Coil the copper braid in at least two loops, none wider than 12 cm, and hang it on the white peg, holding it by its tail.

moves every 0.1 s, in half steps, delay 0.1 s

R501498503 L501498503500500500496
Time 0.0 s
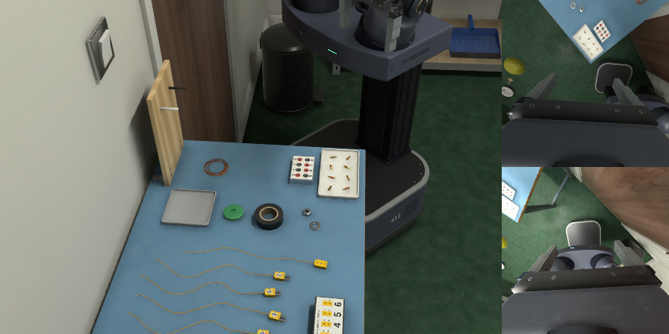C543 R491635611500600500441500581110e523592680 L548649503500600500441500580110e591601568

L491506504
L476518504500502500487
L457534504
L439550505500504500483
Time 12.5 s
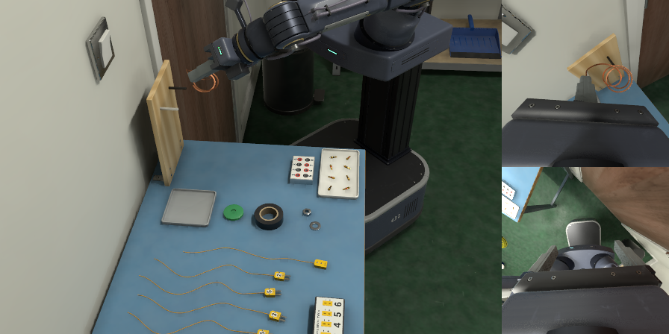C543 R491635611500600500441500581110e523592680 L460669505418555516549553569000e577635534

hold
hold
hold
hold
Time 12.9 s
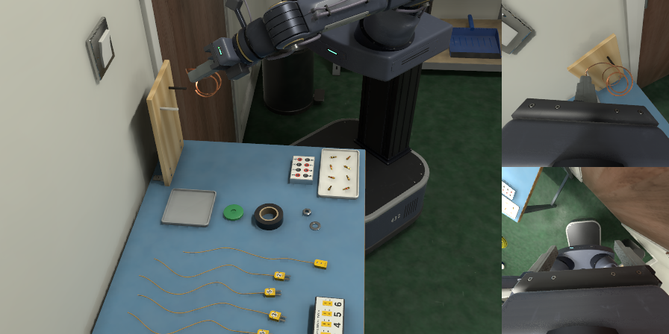C543 R491635611500600500441500581110e523592680 L460669505418555516549553569000e577635534

hold
hold
hold
hold
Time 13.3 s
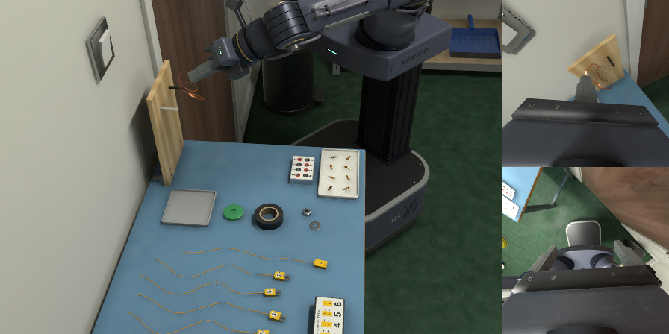C543 R491635611500600500441500581110e523592680 L460669505418555516549553569000e577635534

hold
hold
hold
hold
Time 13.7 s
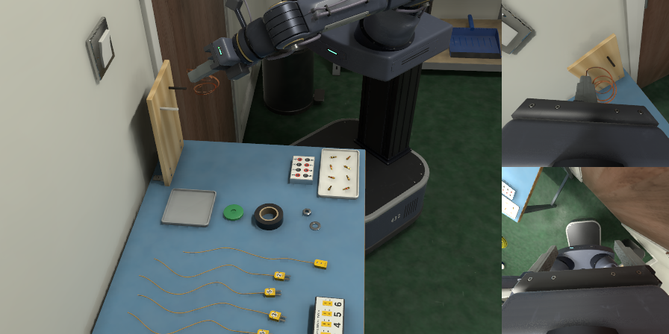C543 R491635611500600500441500581110e523592680 L460669505418555516549553569000e577635534

hold
hold
hold
hold
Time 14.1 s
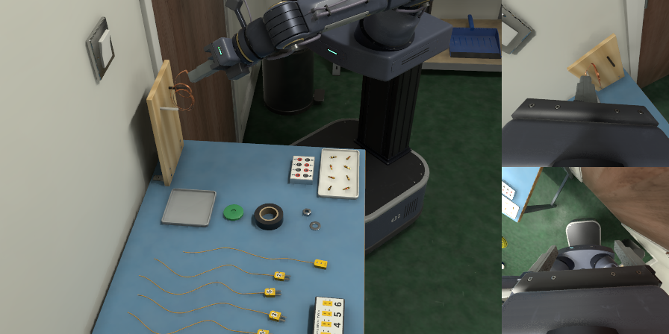C543 R491635611500600500441500581110e523592680 L460669505418555516549553569000e577635534

hold
hold
hold
hold
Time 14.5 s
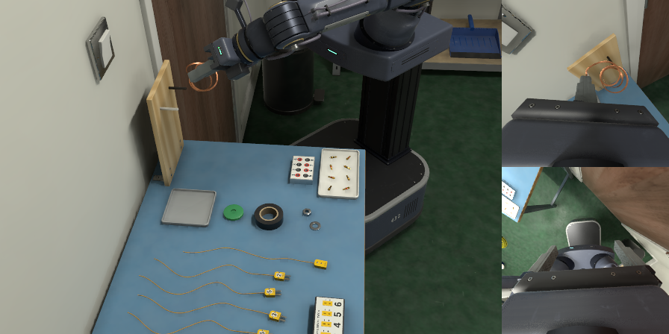C543 R491635611500600500441500581110e523592680 L460669505418555516549553569000e577635534

hold
hold
hold
hold
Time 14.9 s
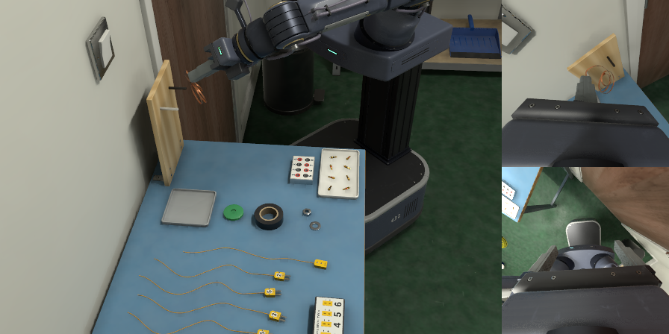C543 R491635611500600500441500581110e523592680 L460669505418555516549553569000e577635534

hold
hold
hold
hold
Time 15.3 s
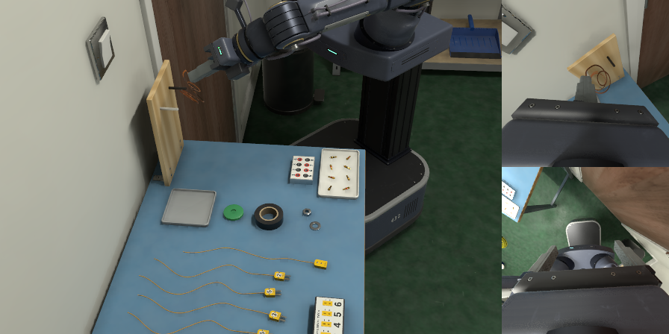C543 R491635611500600500441500581110e523592680 L460669505418555516549553569000e577635534

hold
hold
hold
hold
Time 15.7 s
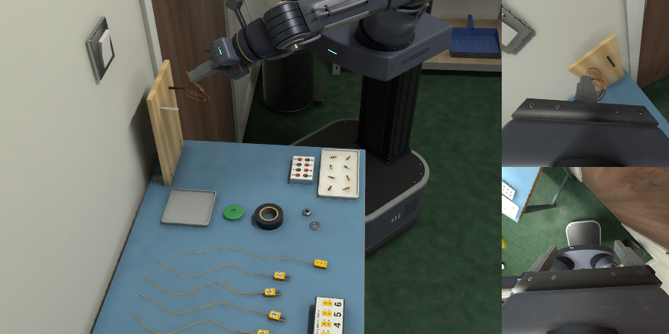C543 R491635611500600500441500581110e523592680 L460669505418555516549553569000e577635534

hold
hold
hold
hold
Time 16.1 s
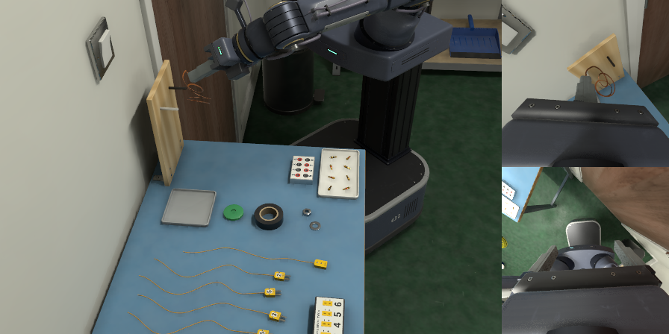C543 R491635611500600500441500581110e523592680 L460669505418555516549553569000e577635534

hold
hold
hold
hold
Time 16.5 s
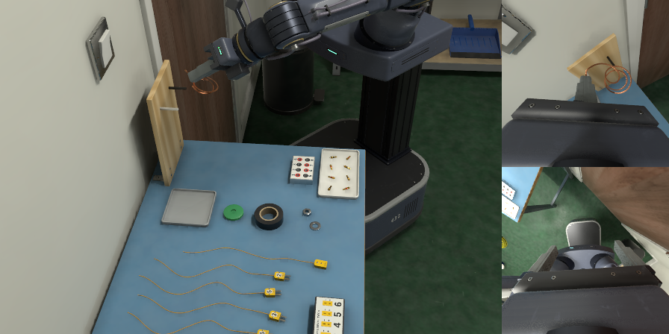C543 R491635611500600500441500581110e523592680 L460669505418555516549553569000e577635534

hold
hold
hold
hold
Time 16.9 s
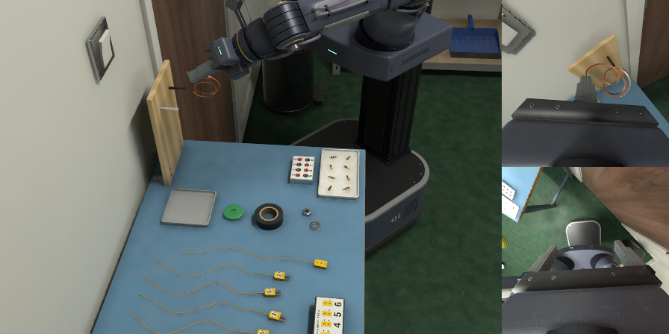C543 R491635611500600500441500581110e523592680 L460669505418555516549553569000e577635534

hold
hold
hold
hold
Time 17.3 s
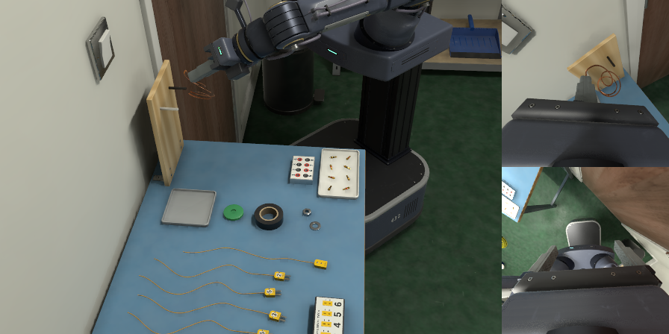C543 R491635611500600500441500581110e523592680 L460669505418555516549553569000e577635534

hold
hold
hold
hold
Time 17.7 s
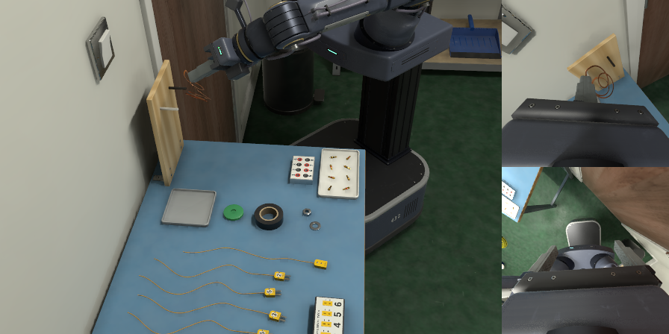C543 R491635611500600500441500581110e523592680 L460669505418555516549553569000e577635534

hold
hold
hold
hold
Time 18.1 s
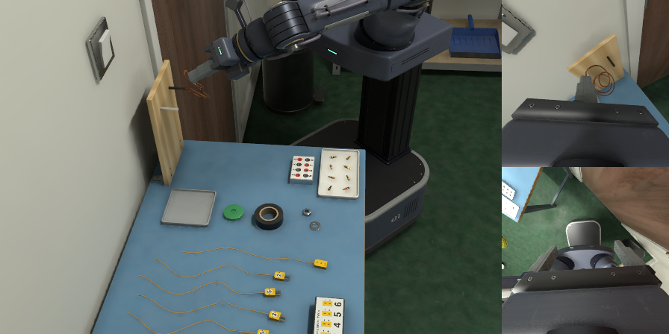C543 R491635611500600500441500581110e523592680 L460669505418555516549553569000e577635534

hold
hold
hold
hold
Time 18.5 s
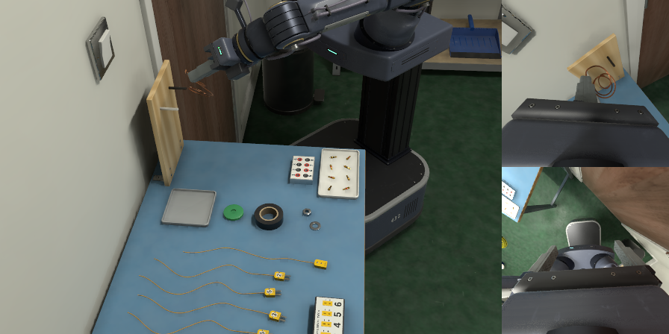C543 R491635611500600500441500581110e523592680 L460669505418555516549553569000e577635534

hold
hold
hold
hold
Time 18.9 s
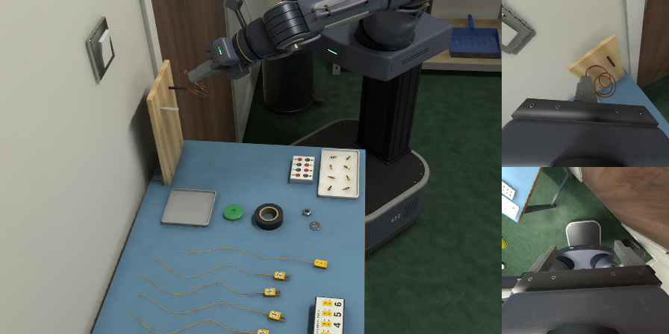C543 R491635611500600500441500581110e523592680 L460669505418555516549553569000e577635534

hold
hold
hold
hold
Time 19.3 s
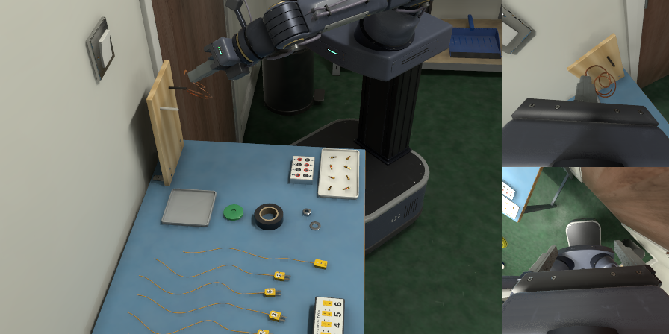C543 R491635611500600500441500581110e523592680 L460669505418555516549553569000e577635534

hold
hold
hold
hold
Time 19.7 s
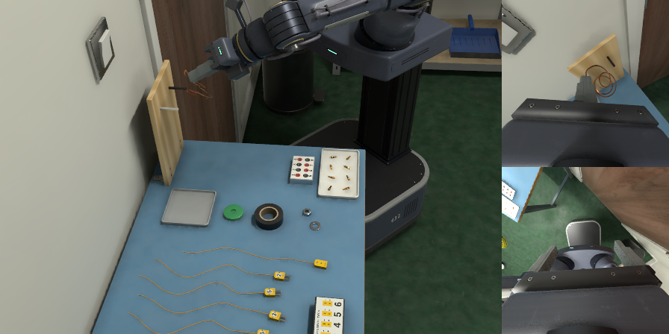C543 R491635611500600500441500581110e523592680 L460669505418555516549553569000e577635534

hold
hold
hold
hold
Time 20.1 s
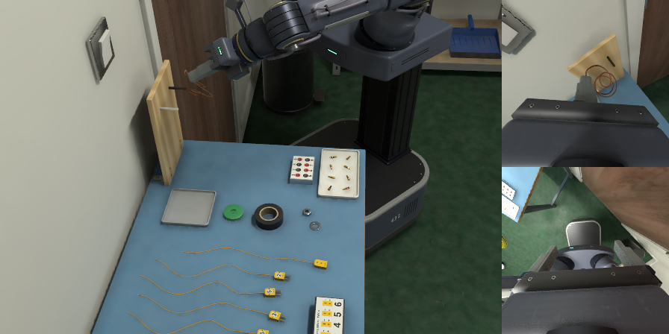C543 R491635611500600500441500581110e523592680 L460669505418555516549553569000e577635534

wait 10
L501498503497504501500
L501498503493508500500
L501500503486512501500
L501500503483514501500
L501500503480518502500
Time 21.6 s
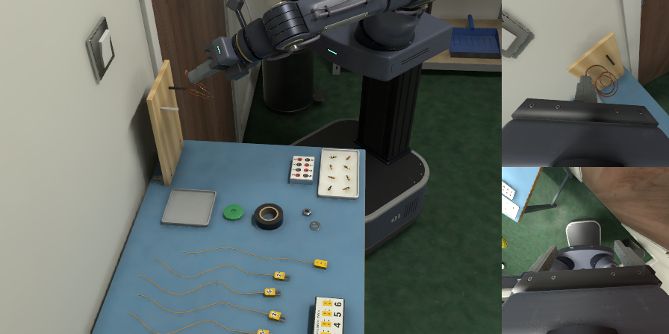C543 R491635611500600500441500581110e523592680 L460669505419556517552557564000e576636534

L500500504480520502500
L500500504477520503500
L501500503477518503500
L501500503477518503500
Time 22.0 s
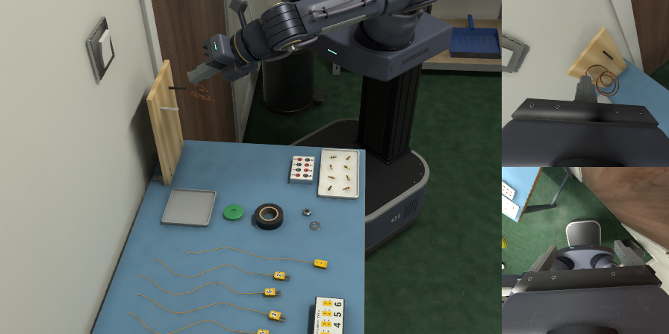C543 R491635611500600500441500581110e523592680 L460669505421558519560567544000e575638533

L501500503480518502500
L501500503480518502500
L501500503478518501500
L501500503478518501500
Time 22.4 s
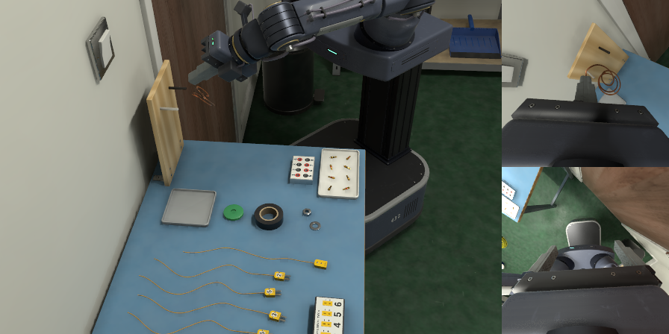C543 R491635611500600500441500581110e523592680 L460670505422559521563573528000e573639533

L501500503477520503500
L501500503477520503500
L499500502478518501500
L501500503480518502500
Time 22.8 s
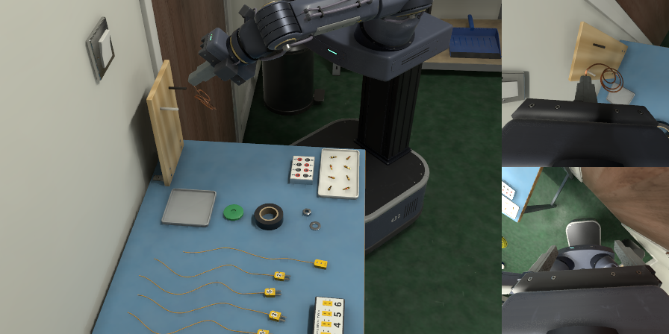C543 R491635611500600500441500581110e523592680 L460670505425562522565576506000e571640533

L502500501480520502500
L502502501478520501500
L499500502478518501500
L501500503480516502500
